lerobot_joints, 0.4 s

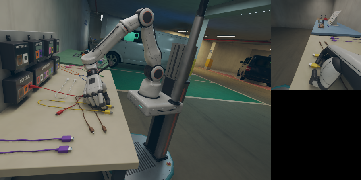R joints 5 20 122 -106 -75 110, 430 153 848, -46 24 -85, 47 88 -1, 12, tips 25 42 154, 25 90 156, 9 62 105, -14 57 94, -30 55 85. Torso joints 448. Base. Camera 690 812 1210, -50 -81 -31, -86 47 18
{"j1.pos": 4.6, "j2.pos": 20.1, "j3.pos": 121.5, "j4.pos": -106.1, "j5.pos": -74.9, "j6.pos": 109.7, "grip.pos": 9, "thumb_x.pos": 25.3, "thumb_y.pos": 42.1, "thumb_z.pos": 154.0, "index_x.pos": 25.3, "index_y.pos": 90.0, "index_z.pos": 155.6, "middle_x.pos": 8.8, "middle_y.pos": 61.7, "middle_z.pos": 105.4, "ring_x.pos": -13.8, "ring_y.pos": 57.1, "ring_z.pos": 93.9, "little_x.pos": -30.0, "little_y.pos": 55.1, "little_z.pos": 84.6, "t1.pos": 448.4, "forward.pos": 0.0, "left.pos": 0.0, "turn_left.pos": 0.0}

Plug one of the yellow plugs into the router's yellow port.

{"j1.pos": 4.6, "j2.pos": 20.5, "j3.pos": 121.7, "j4.pos": -106.1, "j5.pos": -74.5, "j6.pos": 109.3, "grip.pos": 3, "thumb_x.pos": 24.1, "thumb_y.pos": 48.2, "thumb_z.pos": 155.1, "index_x.pos": 25.4, "index_y.pos": 84.8, "index_z.pos": 156.7, "middle_x.pos": 8.7, "middle_y.pos": 61.7, "middle_z.pos": 105.5, "ring_x.pos": -13.9, "ring_y.pos": 57.1, "ring_z.pos": 94.1, "little_x.pos": -29.7, "little_y.pos": 55.0, "little_z.pos": 84.8, "t1.pos": 447.8, "forward.pos": 0.0, "left.pos": 0.0, "turn_left.pos": 0.0}
